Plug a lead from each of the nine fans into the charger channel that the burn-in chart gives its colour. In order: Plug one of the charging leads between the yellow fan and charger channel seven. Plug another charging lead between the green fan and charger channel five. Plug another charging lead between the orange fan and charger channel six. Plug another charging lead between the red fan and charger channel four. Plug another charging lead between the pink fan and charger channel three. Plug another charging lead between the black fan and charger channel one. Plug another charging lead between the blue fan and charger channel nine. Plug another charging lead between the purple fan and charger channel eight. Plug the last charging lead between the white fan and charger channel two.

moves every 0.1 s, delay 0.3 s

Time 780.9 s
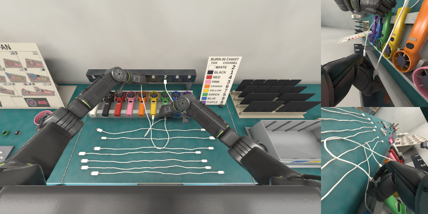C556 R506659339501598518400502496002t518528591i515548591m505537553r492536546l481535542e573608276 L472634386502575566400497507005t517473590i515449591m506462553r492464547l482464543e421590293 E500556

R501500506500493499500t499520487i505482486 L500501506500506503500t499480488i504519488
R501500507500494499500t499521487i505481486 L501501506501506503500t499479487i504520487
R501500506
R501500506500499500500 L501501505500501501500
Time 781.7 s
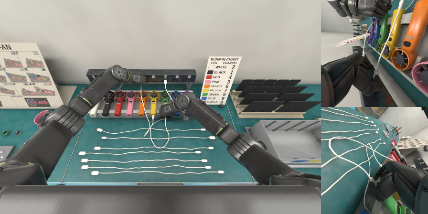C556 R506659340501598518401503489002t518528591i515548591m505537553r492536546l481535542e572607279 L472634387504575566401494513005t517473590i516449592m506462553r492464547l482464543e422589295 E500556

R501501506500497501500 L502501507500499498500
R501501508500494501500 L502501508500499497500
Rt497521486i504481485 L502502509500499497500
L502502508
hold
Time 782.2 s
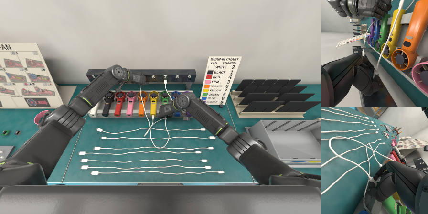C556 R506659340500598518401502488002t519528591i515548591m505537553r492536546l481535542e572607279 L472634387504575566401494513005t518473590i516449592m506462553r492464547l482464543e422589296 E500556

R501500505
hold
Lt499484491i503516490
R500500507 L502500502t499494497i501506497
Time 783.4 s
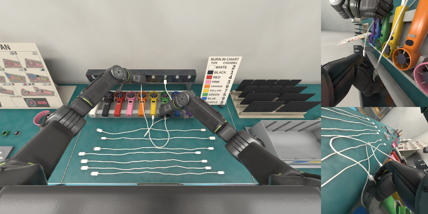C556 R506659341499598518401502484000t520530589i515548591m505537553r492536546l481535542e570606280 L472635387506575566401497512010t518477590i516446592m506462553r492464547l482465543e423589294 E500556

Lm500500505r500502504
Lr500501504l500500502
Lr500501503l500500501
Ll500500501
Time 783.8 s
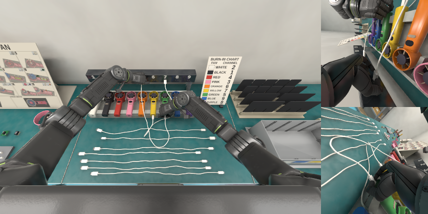C556 R506659341499598518401502484000t520530589i516548591m505537553r492536546l481535542e570606280 L472635386505575566401496512013t515479590i515443592m506464560r492465551l482467547e422589294 E500556

Rt497519489i504479485 L500499501r500500501
hold
Ll501500501
L500500500
hold
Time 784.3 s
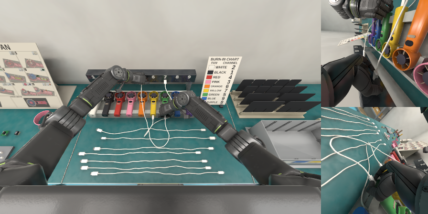C556 R506659341499598518401502484000t520530589i516548592m505537553r492536546l481535542e570606280 L472635387505575566401496512013t515479590i515443592m506464562r492466555l482467549e422589294 E500556

Ri505479484
hold
Rt498510495i502488493
R501499502t501500500i501500500
R501499501t500499500i500501500
R501500499t499498500i499501500
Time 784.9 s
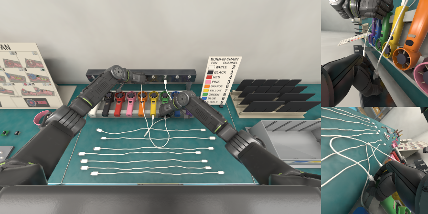C556 R506659341499598518401502484000t520530590i515548592m505537553r492536546l481535542e570606280 L472635387505575566401496512013t515479590i515443592m506464562r492466555l483467550e423589294 E500556

R500500498t499498500i500501500
Rt499498500i499502500
Rt497494501i499506499m500499504r500499503l500499503
Rt495495500i499505499m500499506
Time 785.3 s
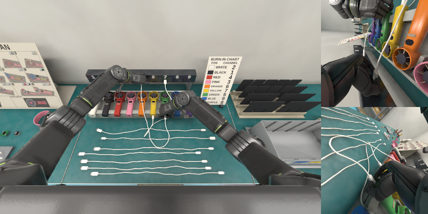C556 R506659341499598518401502485003t521528590i516550592m505537553r492536546l481535542e571606279 L472635386505575566401497512013t515479590i515443592m506464562r492466555l483467550e422589293 E500556

Rt496497500m500499507r500498506l501498505
Rt497500500m500500505r500499503l501500503
Rt497500500m500500504l500500503
R501498499t496499500i500501500m500500502r500500502l500500501 L500498498t500501501i500499500
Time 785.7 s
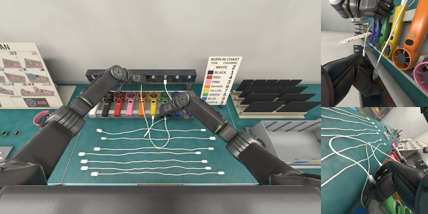C556 R506659341499598518401502485009t518523590i515555592m505536556r492535549l481534545e571606279 L472635386505575566401496512013t515479590i515443592m506464562r492466555l483467550e422589293 E500556

R500495498m500501503l500500501 L500496496
R501491496t496498500l500500501 L500492493t500501500
R501484494r500500502 L499486488
R504480491500502500500 L497484482500497500500
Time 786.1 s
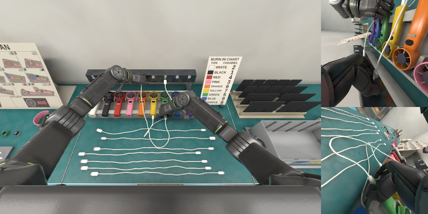C556 R506659341499598518401502485010t516523590i515556592m505536561r492534552l482534548e571606279 L472635386505575566401496512013t515479590i515443592m506464562r492466555l483467550e422589293 E500556

R508480487500506500500l501499501 L492487475500493500500
R513482482500511500500t501501500m500500499 L486492468501488500500
R519485479500516500500t502501500 L481498461501483500500
R523487477500519500500 L478502457501480499500
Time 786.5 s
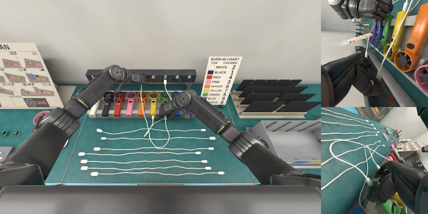C556 R506655339499598519401502485013t513521590i515557592m505537563r492534554l481533549e573606278 L471632384505575566401496512014t514480590i515442592m506464562r492466555l483467550e417589291 E500556

R525488477500521500500 L477504455501479499500
R526490476500521500500e523505466 L476504455500478499500
R526492477501521500500 L476504456500478500500
R527496477501521500500 L475504456501477500500
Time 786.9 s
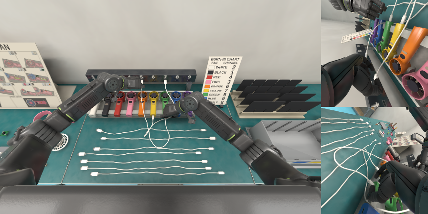C556 R512649333503598519400502503012t514522590i515557592m505537562r492534555l482532550e583607270 L465630370492575566400496493014t514480590i515442592m506464562r492466555l483467550e404592280 E500556

R528500478500522500500 L475505456501477500500
R529503478500522500500 L475506456501477500500
R529505478500522500500 L475507457501477500500
R529506478500521499500 L475509457501477500500
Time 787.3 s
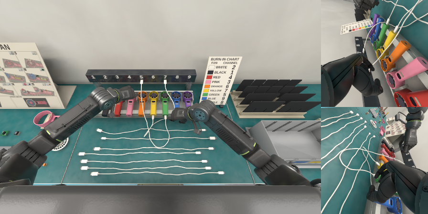C556 R522646325507598518404502529012t514522590i515557592m505537562r492534555l482532550e591608258 L456631355475574562406497467014t514480590i515442592m506464562r492466555l483467550e397597264 E500556

R529507478501521499500 L475512458500477501500
R529507478501521499500 L475516459500478501500
R529507478501522500500 L476519460500478501500
R529506479500522500500 L476520460500478501500
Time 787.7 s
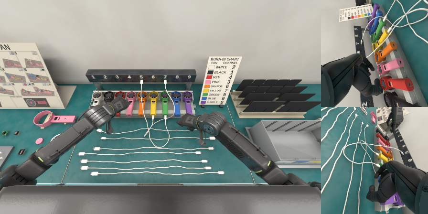C556 R532647317511598516415501553012t514522590i515557592m505537562r492534555l482532550e597608244 L446633339460574554418498442014t514480590i515442592m506464562r492466555l483467550e394601248 E500556

R529507478500522499500 L476520460500477501500
R529507478500522499500 L476521460500477501500
R529507478500522499500 L476521459500477501500
R529507479501522499500 L476521459500477501500
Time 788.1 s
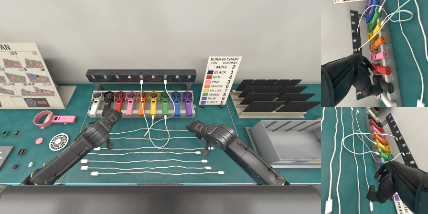C556 R541649311515598513430501571012t514522590i515557592m505537562r492534555l482532550e599607230 L438638327449574544434499425014t514480590i515442592m506464562r492466555l483467550e396604234 E500556

R528508480501522499500 L476521459500477501500
R527511482500522499500 L476522462500478501500e515501468
R525516486500521499500 L476525467500479501500e515501474
R523521491500521499500 L477528475500480501500
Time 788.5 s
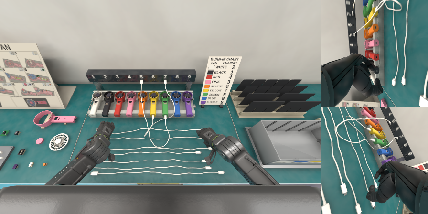C556 R553652303518598509454501589012t514522590i515557592m505537562r492534555l482532550e598605217 L429646311438574527459500409014t514480590i515442592m506464562r492466555l483467550e400606219 E500556

R521524496500521499500 L477531484499481501500
R517524498500519499500 L480530492499484500500
R512519499500515500500 L485525497499488500500
R507513499500510500500 L490517499500493500500
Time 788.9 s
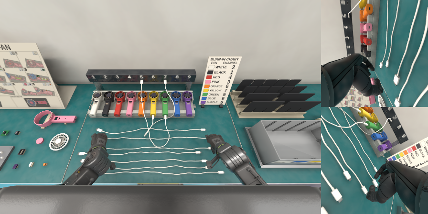C556 R562657298520598504479500598012t514522590i515557592m505537562r492534555l482532550e592605207 L420654299433573512484501401014t514480590i515442592m506464562r492466555l483467550e405606210 E500556

R504507500
hold
hold
hold
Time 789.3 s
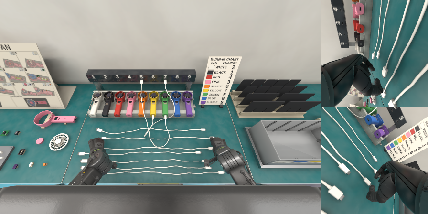C556 R567663297520598500497500600012t514522590i515557592m505537562r492534555l482532550e584609203 L415662297432573501499500400014t514480590i515442592m506464562r492466555l483467550e410609209 E500556

hold
hold
R499500500
R499500501 L500500500
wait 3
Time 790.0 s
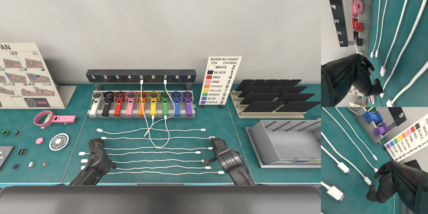C556 R568665297521598500500500600012t514522590i515557592m505537562r492534555l482532550e583609204 L414664296432573500500500400014t514480590i515442592m506464562r492466555l483467550e411609209 E500556

R498504502 L495501503
R496509504 L489503506
R495514504 L482505510
R496516503500501500500 L479506512
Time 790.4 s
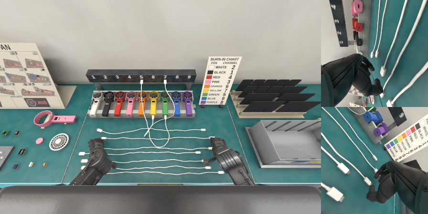C556 R567665297521598500500500600012t514522590i515557592m505537562r492534555l482532550e583609204 L414664297432573500500500400014t514480590i515442592m506464562r492466555l483467550e410609209 E500556

R498513501 L482509510
R499509500 L488511506
R500505499 L494511502
L498509499
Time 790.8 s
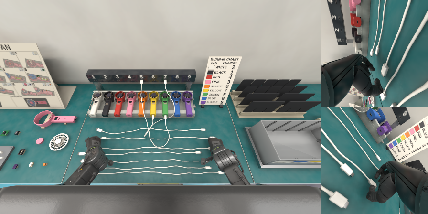C556 R566670298521598500501500600012t514522590i515557592m505537562r492534555l482532550e580611205 L408666300432573500500500400014t514480590i515442592m506464562r492466555l483467550e409609211 E500556

L500505494
L501502491
L502500491
L504500493
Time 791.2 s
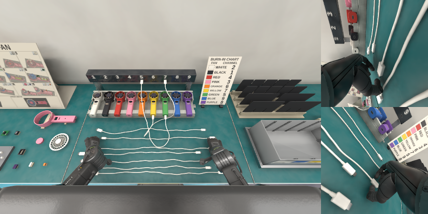C556 R566671298521598500501500600012t514522590i515556591m505537562r492534555l482532550e579612206 L405669301432573500500500400014t514480590i515442592m506464562r492466555l483467550e408609213 E500556

Ri499500501 L509500496e501501499
L514500499
L517500500
L519500500
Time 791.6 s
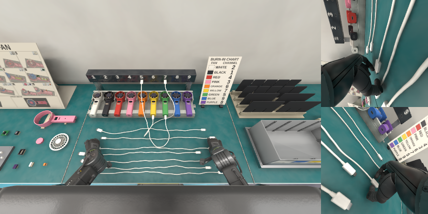C556 R566671298521598500501500600012t514522590i515557591m505537562r492534555l482532550e579612206 L406670298432573500500500400014t514480590i515442592m506464562r492466555l483467550e409609211 E500556

L518500500
Ri499500501 L516500500
L511501501
Ri499500502 L506502501
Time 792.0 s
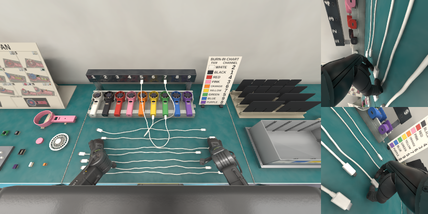C556 R566671298521598500501500600012t514522590i514556591m505537562r492534555l482532550e579612205 L412670298432573500500500400014t514480590i515442592m506464562r492466555l483467550e411610211 E500556

hold
Li499499500
R501502500i500500501
hold
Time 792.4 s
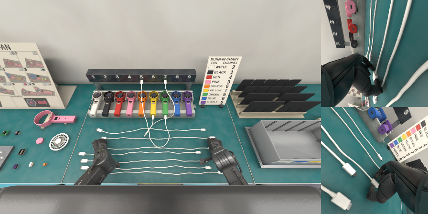C556 R566671299521598500501500600012t514522590i514556592m505537562r492534555l482532550e579612206 L415670298432573500500500400014t514480590i514442592m506464562r492466555l483467550e414612212 E500556

hold
Rt500505500i500495500 Lt501495500i500504500
hold
Li501505500
Ri500495500 Li501505500
R500501499 Li501505500
Rt500501500i500496501 Lt501499500i501505500
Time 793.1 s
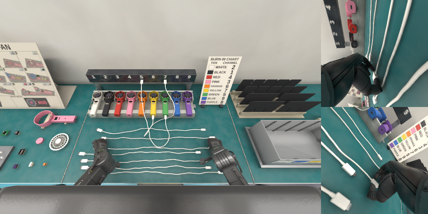C556 R566671299521598500501500600007t514526591i515553591m505537562r492534555l482532550e579612206 L416670298432573500500500400011t514477590i514443592m506464562r492466555l483467550e414612212 E500556

Rt500498500i500500501 Lt501498500i501505500
Rt501501499i501498499m500500499r500500499l500501499 Lt500497500i500505500
Rt501503498m500500497r500500497l500500498 L500502499t500501500i500501500
Rt501504498i501496498 Lt501498499i501503498m500500499r500500499l500500499
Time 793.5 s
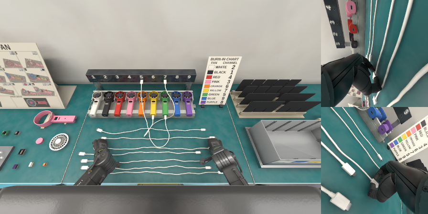C556 R566671299521598500501500600003t514527591i515549591m505537562r492534555l482532550e579612206 L416670298432573500500501400007t514474590i515447592m506464562r492466555l483467550e414612212 E500556

Ri500496499m500500497l501500498 Li501504497m500500497r500500497l500500498
Rm500500497r500500498l501500498 Lt501496499i501505498
Rr500500498 Lm500500497l500500498
Rm500500497r500500498l500500498 Lt501497499m500500497r500500498l500500498
Rr500500498 Lr500500498
